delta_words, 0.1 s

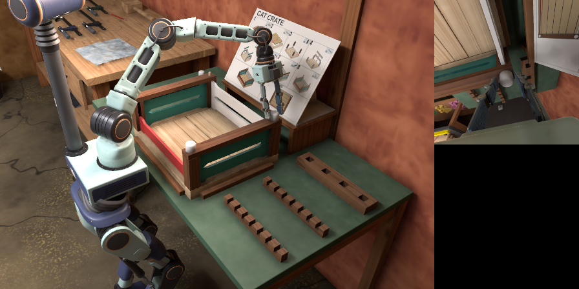R 216 763 1278, 20 94 -28, 83 -1 55, 48. Base. Camera 1001, 0 58 81, 100 0 0

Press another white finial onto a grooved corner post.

R right 1 up 26 tipaway 0 B500500500
